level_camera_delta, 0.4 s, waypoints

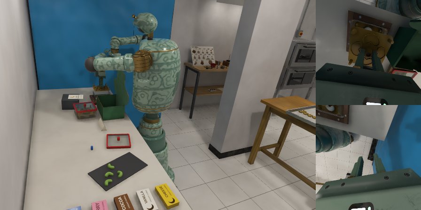R -331 496 1875, -1 100 0, -79 0 62, 31. L -383 587 1605, -1 100 -1, 43 -1 -90, 21. Base. Camera 715, 4 40 91, 99 -10 0

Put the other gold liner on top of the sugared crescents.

R500500500 L503526514501500500495 B500500500
